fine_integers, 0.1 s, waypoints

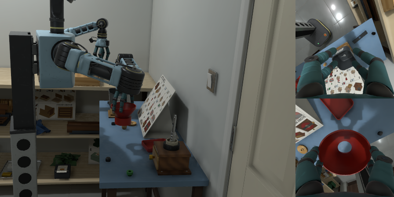R 349 -104 198, 0 1 -100, -66 -75 -1, 112, tips 19 -66 130, 19 65 131, -19 66 130, -19 -64 131. L 361 437 336, 0 0 -100, 71 70 0, 37, tips 19 26 131, 19 -26 131, -19 -26 131, -19 26 132. Base. Camera -90 -1533 653, 35 90 -27, 93 -35 6
34904,-10445,19834,-29312,11126,-14,11170,1897,-6580,13028,1857,6543,13069,-1857,6570,13027,-1857,-6420,13085,36060,43707,33613,-12075,-28992,64,3658,1859,2629,13128,1857,-2649,13121,-1857,-2576,13123,-1857,2632,13150,0,0,0

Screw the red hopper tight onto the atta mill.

34981,-13928,22454,-29385,11159,14,10131,1872,-5081,13428,1857,4284,13591,-1857,4330,13541,-1857,-4404,13525,36015,43745,33635,-12075,-28993,43,3631,1859,2662,13126,1857,-2672,13118,-1857,-2582,13155,-1857,2622,13156,-20,-4,3
